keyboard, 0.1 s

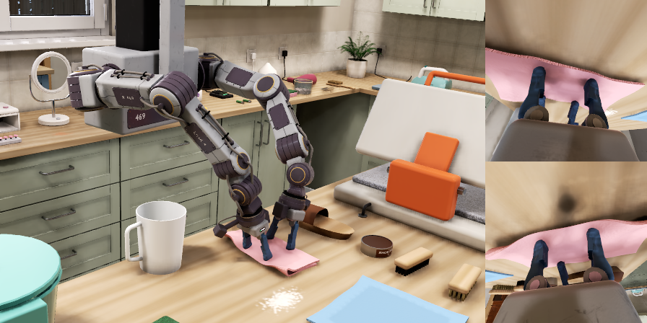R 74 649 1288, 22 96 19, -65 0 76, 60. L 136 649 1348, -22 96 -19, 65 0 -76, 60. Base. Camera 671, 2 31 95, 100 -6 0

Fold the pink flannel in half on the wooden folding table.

R> f1 x10 L> x10
